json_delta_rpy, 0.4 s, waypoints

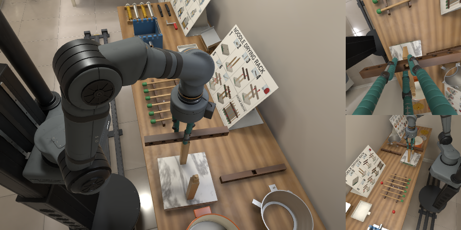R 428 60 252, -1 0 -100, 75 66 -1, 36. Base. Camera 384 -323 900, 1 58 -82, 100 4 3

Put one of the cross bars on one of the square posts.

{"arm": {"position": {"x": -0.1, "y": 0.0, "z": -10.0}, "rotation": {"roll": 0.1, "pitch": 0.0, "yaw": 0.0}, "grip": 0.00}, "base": {"forward": -0.1, "left": -0.1, "turn_left": 0.0}}
